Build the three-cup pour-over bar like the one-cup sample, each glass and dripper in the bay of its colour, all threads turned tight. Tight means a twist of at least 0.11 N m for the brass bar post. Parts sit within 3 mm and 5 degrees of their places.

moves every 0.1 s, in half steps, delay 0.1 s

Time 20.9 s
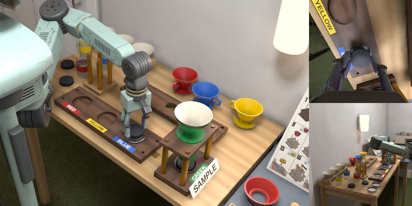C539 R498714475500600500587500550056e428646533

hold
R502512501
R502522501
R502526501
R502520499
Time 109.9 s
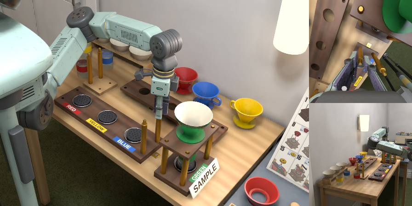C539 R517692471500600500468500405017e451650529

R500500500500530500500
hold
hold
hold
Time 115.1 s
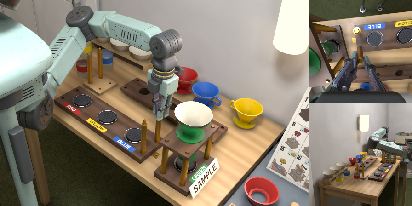C539 R517692471500600500438499578016e451649529

R502500499500614500500e500500500
R504500499498614501500e500500500
R504500499498614501500e498498501
R502500499499616498500e500502500
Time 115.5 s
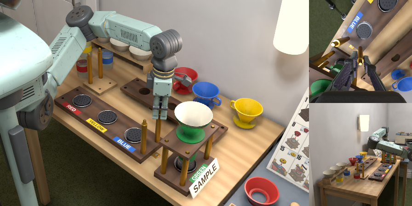C539 R517692471499600500513500599016e451649529

R502500499499616498500e498500501
R502500499500614500500e501504502
R502500499500614500500e500500500
R502500499500616500500e502502499
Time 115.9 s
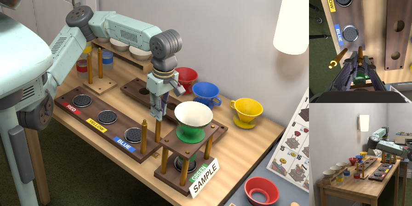C539 R517692471500600500574500568016e451649529

R502500499498616501500e500500500
R502500499498614501500e500500500
R502500499500612500500e500498500
R502500499500612500500e504502499
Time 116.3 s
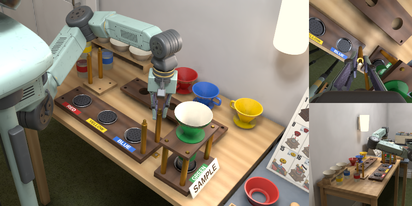C539 R517692471500600500598500483016e451649529

R502500499500610500500e500500500
R502500499500590500500e498494499
R502500499500572500500
R502500499500560500500
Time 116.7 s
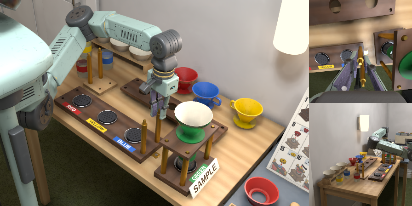C539 R517692471500600500564500423016e451649529

R502500499500560500500e501502502
R502500499500560500500e492486500
R502500499500560500500
R502500501500560500500
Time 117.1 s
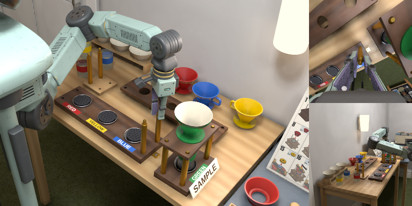C539 R517692471500600500527500404016e451649529

R502500501500556500500e502506501
R502500501499536498500
R502500499499516498500
hold
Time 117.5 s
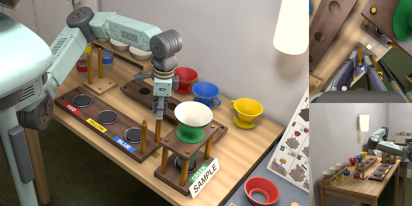C539 R517692471500600500496500400016e451650529

hold
R500500500
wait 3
R500500500500500500510
hold
hold
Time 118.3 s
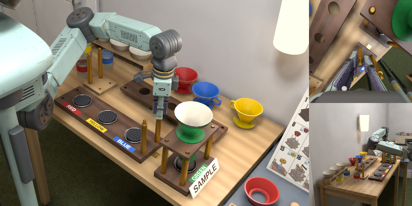C539 R517692471500600500495500400016e451651529

hold
R500494500
R500482500
R499464502500498500500
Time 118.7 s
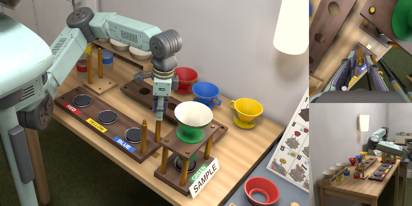C539 R517692471500600500495500400026e451650529

R496446507500494500500
R489442513500488500500
R480460526500478500500
R470484535500470500510
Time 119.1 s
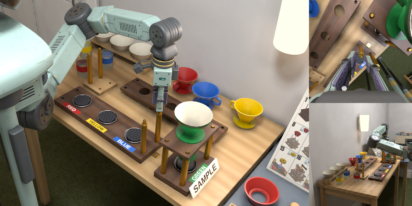C539 R517684472500600500498500400026e450646528

R464498543500464500500
R463500545500462500500
R463502545501462502500
R463502545501462502500
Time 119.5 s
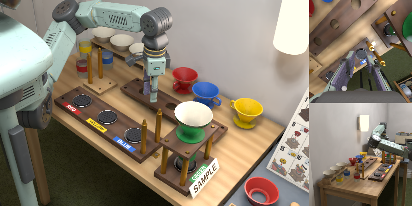C539 R509680480501600500524499403036e439645531

R463502545500460500500e435492503
R461502546500460500500
R461502546500460500500
R463502545501462502500
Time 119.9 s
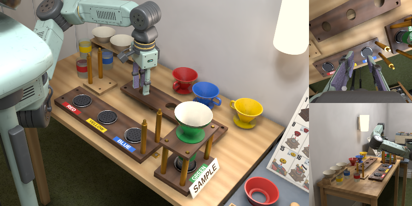C539 R503681489501600500547499411036e425644532

R463502545501462502500
R463502545500460500500
R463500545500460500500
R461500546500460500500
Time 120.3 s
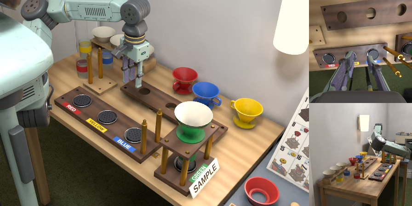C539 R494681499500600500572500430036e413644532

R461502546501462502500
R463502545501462502500
R463502547500460500500e448494483
R461502548502460499500
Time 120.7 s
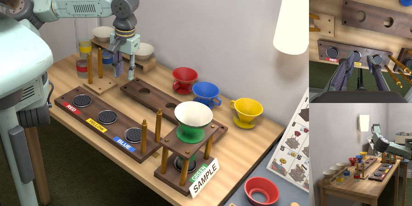C539 R486681509500600500588500453036e401644530

R461502546502460499500
R462502544500462500500
R463502545500460500500
R463502545501462502500
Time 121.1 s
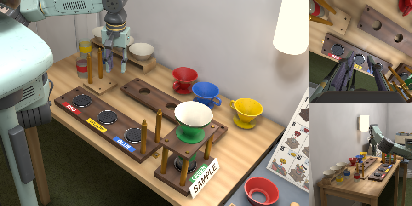C539 R479682517501600500597499476036e391644526

R463502545501462502500
R461502548500460500500
R463502545500460500500
R463502545500460500500
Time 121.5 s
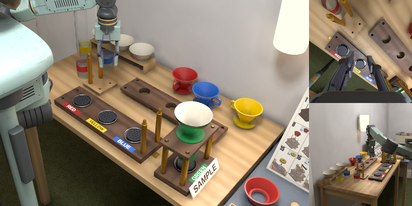C539 R470682528500600500600500508036e383644522

R461502546501460502500e469490477
R461500546500462500500e473488478
R463500545502462499500
R463502545502462499500
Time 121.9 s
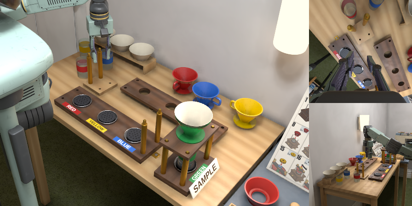C539 R462683537500600499594500535036e376643518

R463502545501462502500
R463502545501460502500
R464504543500462500500
R469504538500468500500
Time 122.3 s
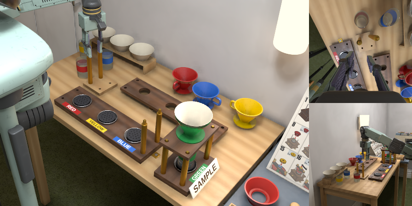C539 R455683547500600500580500560036e372642515

R476504527500478500500
R488502516502486501500
hold
R499500502
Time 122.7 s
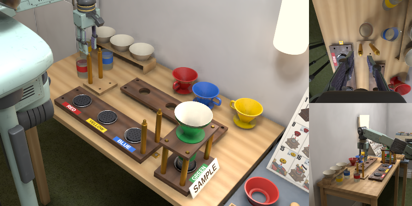C539 R450684552500600500569500572036e370642513

hold
hold
R500514500
R500532500
R500558500
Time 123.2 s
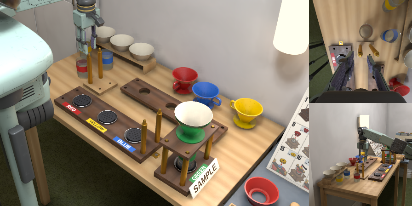C539 R449684553500600501568500574036e370642513

R500572500
R500564500
R500542500
R500520500
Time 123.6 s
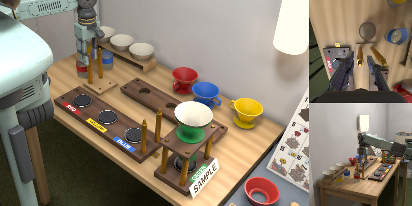C539 R449697553500600500568500574036e368648515

hold
hold
R499500498499500498472
hold
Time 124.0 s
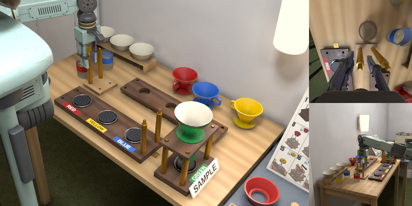C539 R449700553500600501568500574036e368649515

R500500500
hold
hold
hold
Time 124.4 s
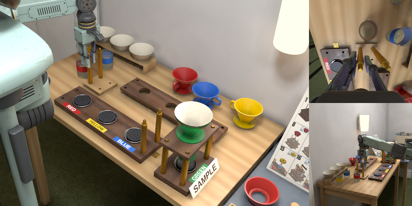C539 R449700553501600500568499574018e368649515

hold
hold
hold
hold
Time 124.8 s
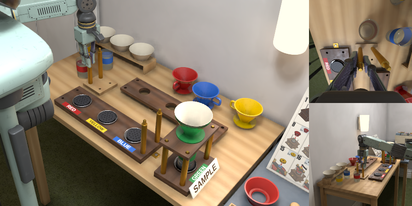C539 R449700553501600500568499574016e368649515

R500484500
R498466499501498502500
R494448491501494502500
R489440484500486500500
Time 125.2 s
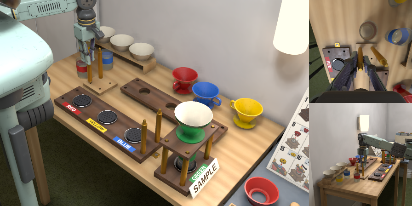C539 R449695553500600500567500574016e368648514

R481454474500476500500
R474474466498468501500
R470490458498462501500
R468494457500460500500
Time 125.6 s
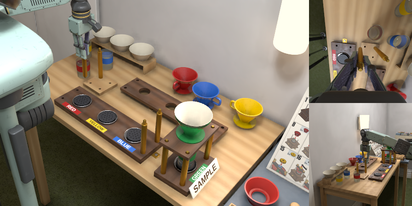C539 R446688548500600500555500583016e365642509

R467494455500458500500
R467494455500458500500e466496458
R467494455498458499500e466514466
R468496457498460501500e467510463
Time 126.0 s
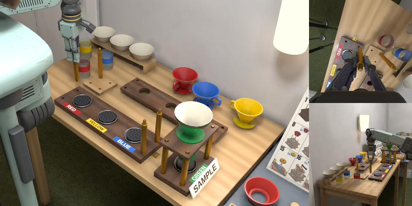C539 R439686539500600501529499596016e358640500

R468494457498460501500e471494454
R467494455500460500500
R468494459500460500500
R471496460498464501500e477502461
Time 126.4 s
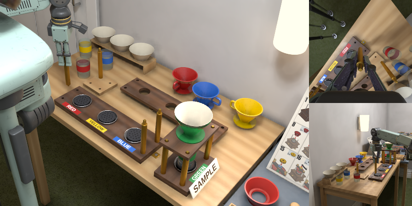C539 R431685529500600501497499600016e352640491

R479496470498474501500e482514480
R486498481498482501500e486520494
R494498491e494512500
hold
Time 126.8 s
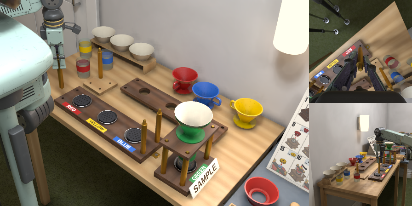C539 R427685523500600500479500598016e348641485

hold
hold
R501510502
R501522502
R501538502
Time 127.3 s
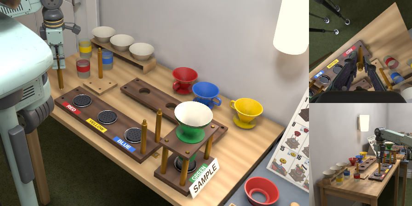C539 R427685523500600500479500598016e347642485

R499544502
R499542502
R500528500
R500520500
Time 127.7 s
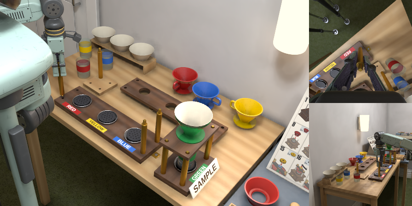C539 R427694524500600500479500598016e346646486

R500514500
R500508500
hold
hold
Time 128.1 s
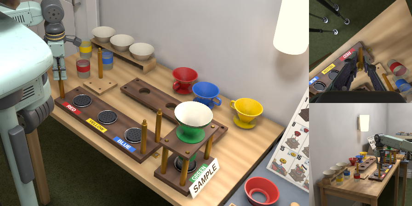C539 R427697523500600499479501598016e346647486

R501502502502542499500
R501502502502586499500e497538518
R501502502502610499500e499524511
R501502502500612500500e501502502
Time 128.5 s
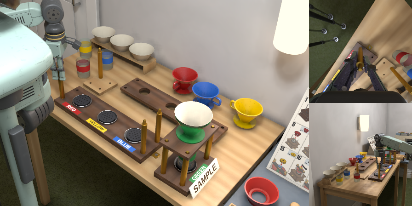C539 R427697523500600500517500599016e346651488

R501502504500614500500e499504502
R499502504500614500500e499496498
R499502504500614500500e501502502
R499502504502614499500e499502498
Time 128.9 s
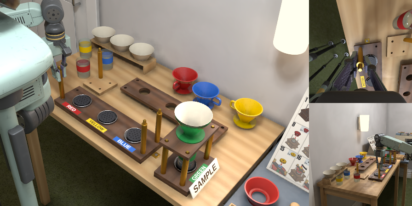C539 R427697523500600499582500558016e346652489

R499502504502614499500e499500498
R499502504502612499500e500504500
R499502504500612500500e499496498
R501502504500614500500e500510506
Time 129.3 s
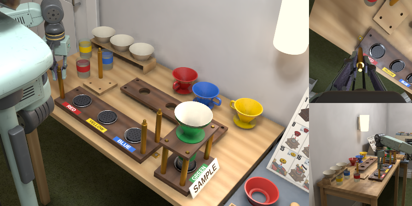C539 R427697523500600500598500482016e345652489

R501502504502612499500
R499502504501604498510
R499502504501568498500e502538516
R501502504500530500500
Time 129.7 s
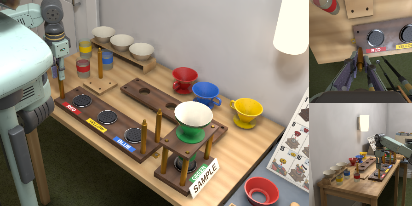C539 R427697523500600500561500420018e346658492

hold
hold
hold
R500500500502454499500
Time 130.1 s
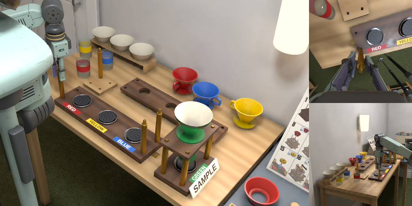C539 R427697523500600500556500417026e346659493

R500500500502408499500e496452472
R498500501500386500500
R498498501500384500500e501436466
R500498500499386498500
